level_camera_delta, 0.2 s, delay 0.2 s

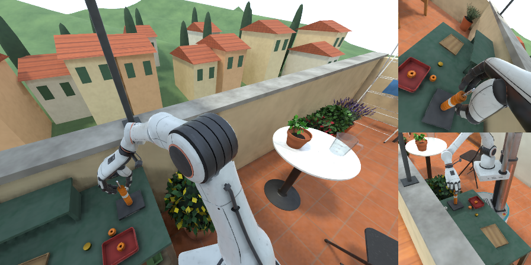R -363 627 383, 0 100 -1, -92 0 -40, 37, tips 21 38 176, 34 96 178, 9 96 178, -14 57 92, -30 56 81. Base. Camera 1565, 0 62 78, 100 0 0

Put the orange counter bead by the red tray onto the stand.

R500455500500500500501t500499500i500500500m500501500r500500501l500500503 B500500500
